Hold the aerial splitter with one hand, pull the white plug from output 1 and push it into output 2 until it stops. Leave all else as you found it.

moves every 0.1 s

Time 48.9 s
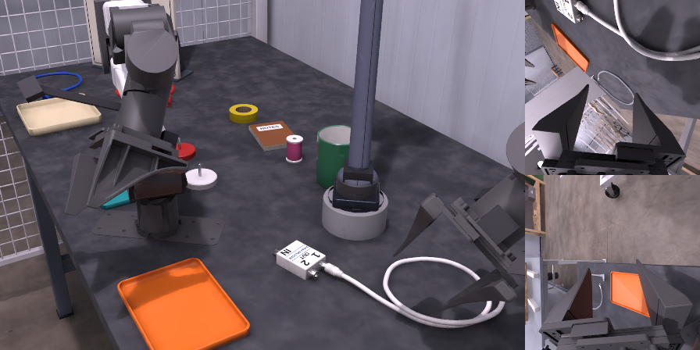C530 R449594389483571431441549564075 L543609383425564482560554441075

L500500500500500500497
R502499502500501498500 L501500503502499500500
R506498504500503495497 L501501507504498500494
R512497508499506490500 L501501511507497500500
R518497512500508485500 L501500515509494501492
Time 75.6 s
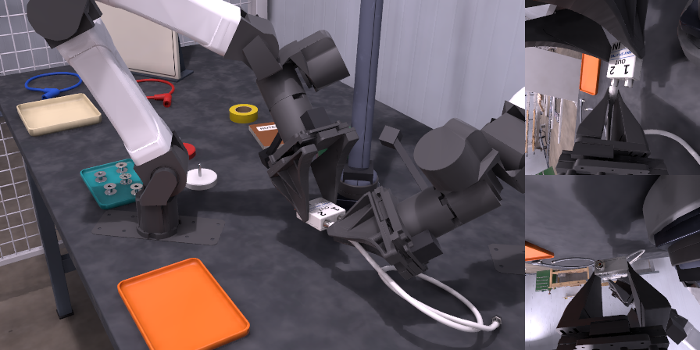C530 R521614419539568438583504556044 L519608413414550505550583525011

R555377430465535440500 L527467605524553509500
R553377431465536439500 L530469605525553509500
R555377430466536440500 L531470605524552508500
R558376430467535440500 L531470606523552507500
R558373429467535441500 L529467605522553508500
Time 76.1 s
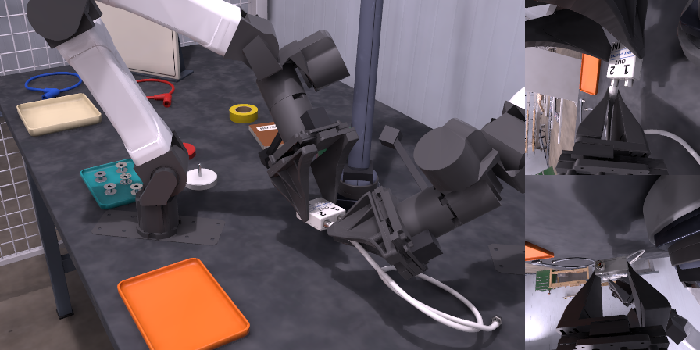C530 R521614419539568438583504556044 L519608413414550506550583525011

R557371428466534441500 L527464604522554509500
R555372428465534441500 L525463603521555510500
R553376429464533441500 L524462602521555511500
R551383433466531444500 L523465597520551511500
R551391438468530448500 L521468592519547510500
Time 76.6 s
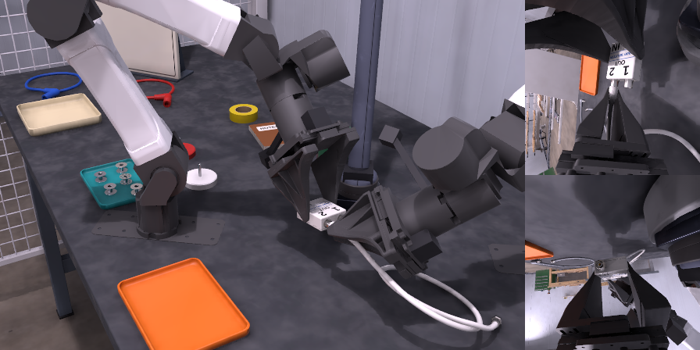C530 R521614419539568438582504557044 L519608413414551506551582524011

R552398442470528451500 L519471587518543509500
R551406446472526454500 L518475581517539508500
R549414450474524458500 L516477574516535508500
R546421454476521461500 L514479568515532508500
R544429458478519465500 L512480561514529507500
R541436462480517468500 L510482555513526507500
R538444466482515472500 L509484549511523506500
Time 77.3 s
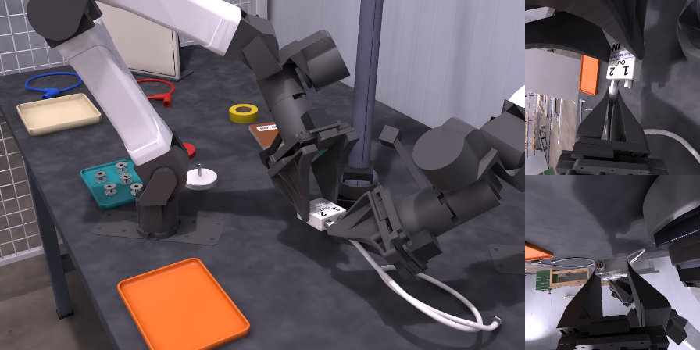C530 R521614419540568438582504557044 L520608412415552505552582524011

R534451470484513476500 L507486543510520506500
R530458474486511479500 L505487537509518505500
R526465478488509483500 L504489530507515505500
R521472482490507486500 L503491524506512504500
R515478487492505490500 L503493518505509504500
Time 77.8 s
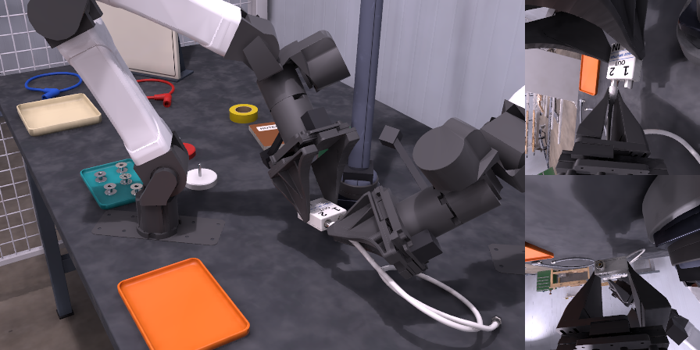C530 R521615419539568438582504557044 L520609412415553505552582525011

R510485491494503493500 L502495512503506503500
R504491496497502497500 L501496505502502502500
R497499501499500501500 L501499497500499501500
R491505505502499505500 L500500490499495501500
R491506505 L500500490
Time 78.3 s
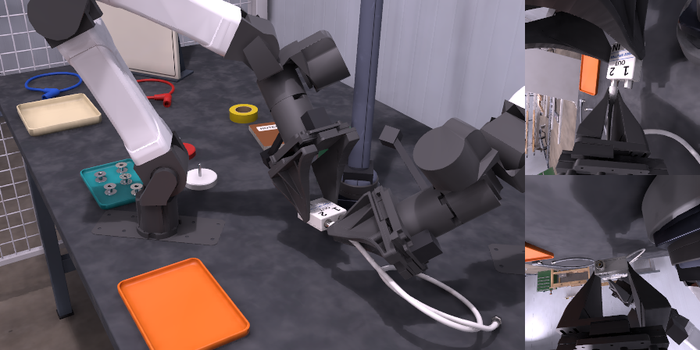C530 R521615419540568439582504557044 L521609411416553503553581525011

R493504504 L500499493
R497500501500500502500 L499497499500499502500
R501497499498501500500 L499497503501501502500
R502496498498501499500 L500496505501502502500
hold
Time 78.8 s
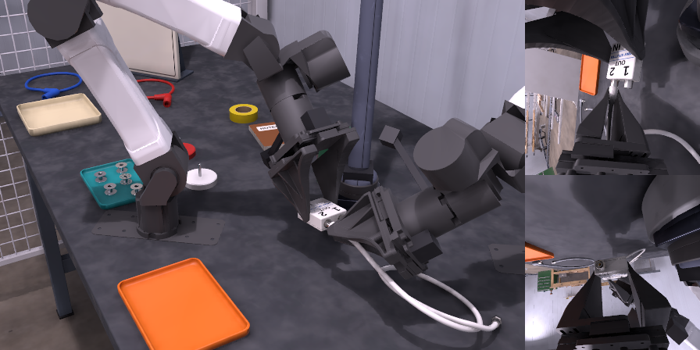C530 R521615419539568439582504557044 L521609411415553504552581525011

L500497503
L500497503501501502500
hold
hold
L500497503501501502520
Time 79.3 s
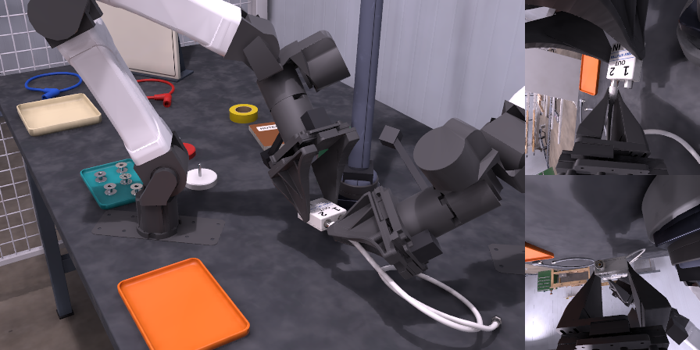C530 R521615419539568439582504557044 L521609412415553504552581525012

hold
hold
hold
L502497503
L510494504501502501500
L520488503501502500500
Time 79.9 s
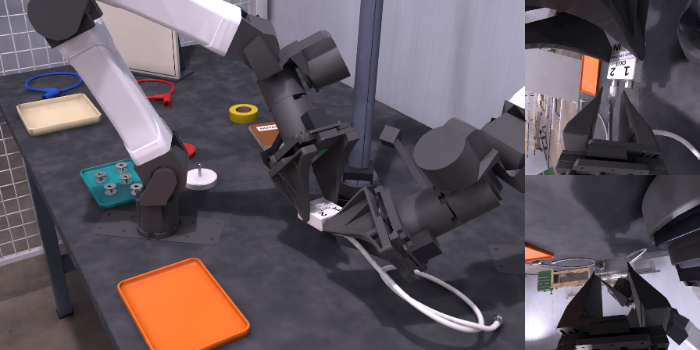C530 R521615419539568439582504557044 L520609411415553504552582525031

L530473499500502501500
R501497498 L537462493500502500500
R499504498501498499500 L536462491
R495512497503494500500 L529467492501504497500
R491524496506489501500 L520478498
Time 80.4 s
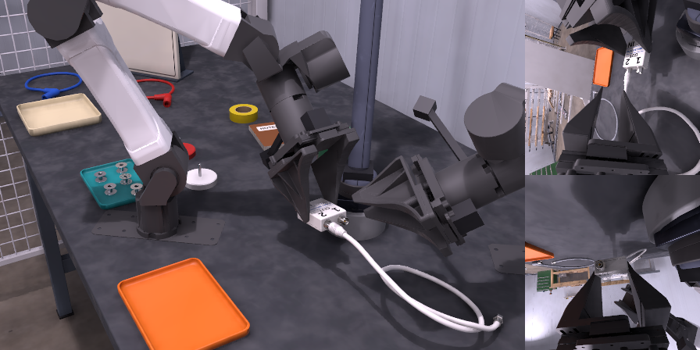C530 R520616419539569439582504557044 L529594407412548500546585524031

R489533496508484502500
R493537498509481503500
R499536501509480503500
R506529503507482501500 L504498504501502499500
R511522504505486498500
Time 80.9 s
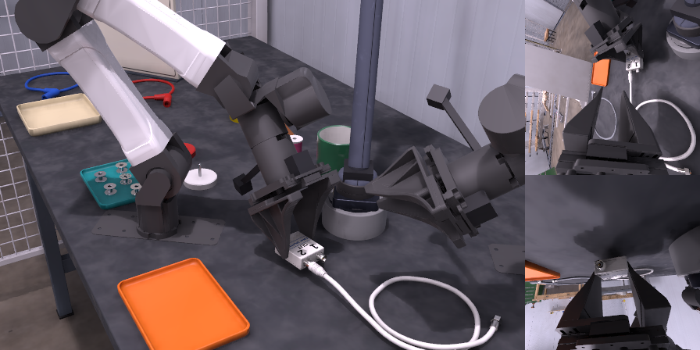C530 R513628417539577450575505566044 L533593407414551504551583524031

R512513503 L501495502
hold
hold
hold
R501505502501498500516
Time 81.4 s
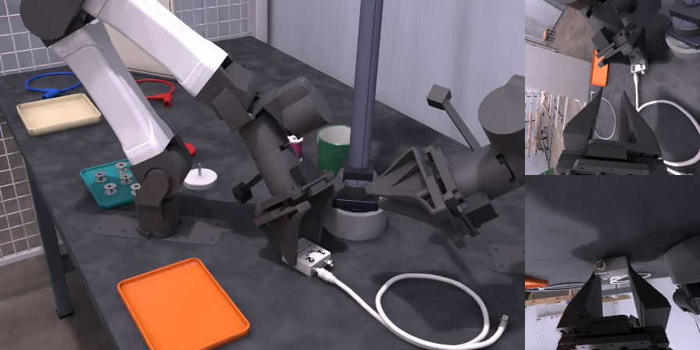C530 R516632417545578456568501573044 L533594407415552505551582524031

hold
hold
hold
hold
hold
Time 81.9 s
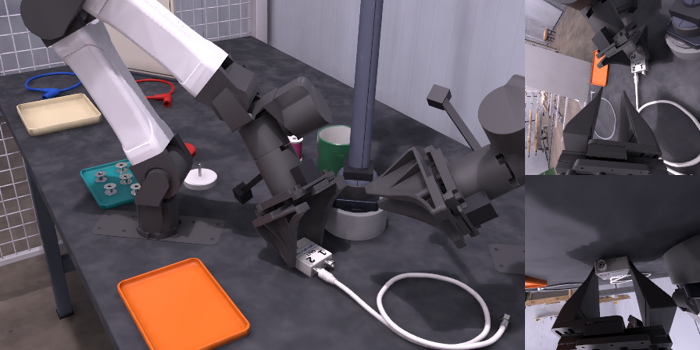C530 R516632417546577456568501573060 L533594407415552505551582524031

R500503501
R500492500500500499500
R501479499499502498500
R498463500498503498500
R495449501
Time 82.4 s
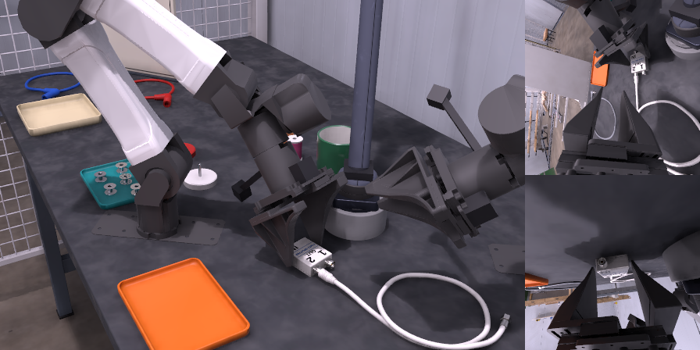C530 R516629417546577456568501573060 L533594407415552505551582524031

R490443505
R481447510
R475459513500503505500
R473471512500503507500
R476484507
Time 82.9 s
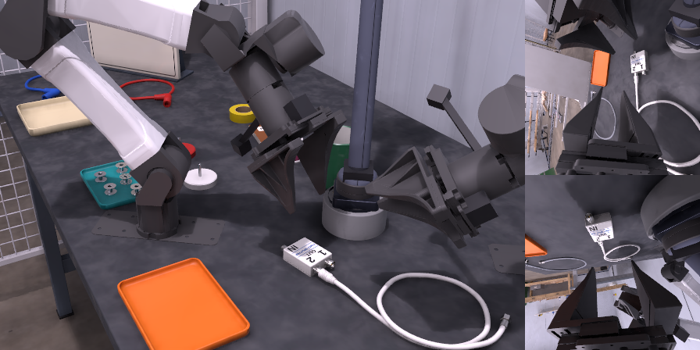C530 R515609420551573455568497573060 L533594407415552505551582524031

R481493503
hold
hold
hold
hold
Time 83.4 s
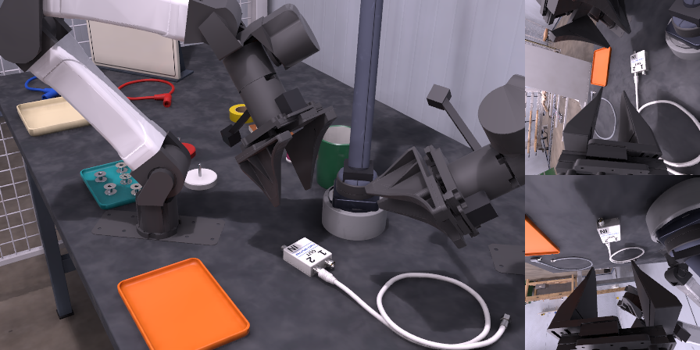C530 R511608421546576454570501572060 L533594407415552504551582524031

hold
hold
R500494499
hold
hold
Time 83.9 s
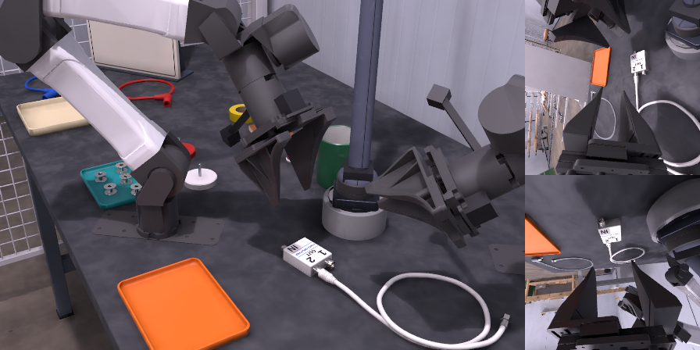C530 R511609421545576454570502571060 L533594407415552504551582524031

hold
hold
hold
hold
hold
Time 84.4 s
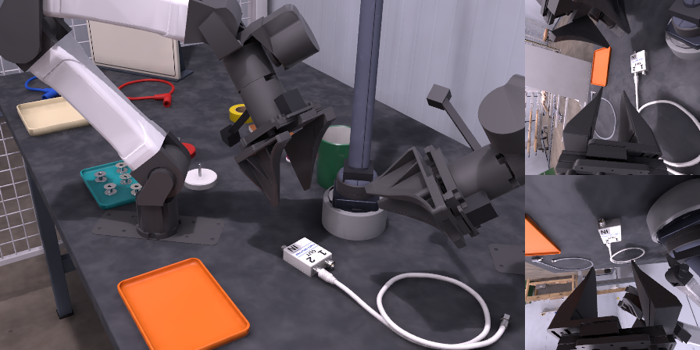C530 R511609421545576454570502571060 L533594407415552504551582524031

done
